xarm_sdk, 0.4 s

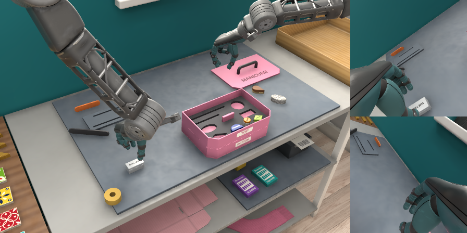R 160 -27 886, 0 0 -100, 85 53 0, 25, tips 15 26 124, 23 66 125, 6 67 125, -10 40 66. L -19 407 841, 0 -1 -100, -100 -4 0, 39, tips 15 -20 124, 24 -74 125, 6 -74 125, -10 -40 66. Base. Camera -688 683 1560, 66 -40 -64, -52 -86 0
right.set_servo_cartesian([159.6, -26.7, 886.5, -179.9, -0.3, 122.2])
right.set_gripper_position(223)
right.move_thumb(15.0, 26.4, 123.9)
right.move_index(23.3, 66.4, 125.1)
right.move_middle(6.0, 66.8, 125.3)
right.move_ring(-9.7, 40.0, 65.6)
left.set_servo_cartesian([-19.1, 407.0, 840.9, 180.0, -0.4, -87.7])
left.set_gripper_position(349)
left.move_thumb(14.7, -19.7, 124.2)
left.move_index(23.5, -74.1, 125.2)
left.move_middle(6.3, -74.1, 124.7)
left.move_ring(-9.8, -40.1, 65.8)
base.move(0.0, 0.0, 0.0)

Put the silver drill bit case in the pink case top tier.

right.set_servo_cartesian([159.6, -27.1, 886.5, -179.9, -0.3, 122.2])
right.set_gripper_position(226)
right.move_thumb(14.9, 26.3, 123.9)
right.move_index(23.3, 66.1, 125.8)
right.move_middle(5.8, 67.1, 125.1)
right.move_ring(-9.5, 40.3, 65.2)
left.set_servo_cartesian([-18.2, 412.3, 836.9, 180.0, -0.2, -87.8])
left.move_thumb(14.8, -19.6, 124.3)
left.move_index(23.5, -73.9, 125.2)
left.move_middle(6.3, -74.2, 124.7)
left.move_ring(-9.8, -40.3, 65.8)
base.move(0.0, -0.1, 0.0)
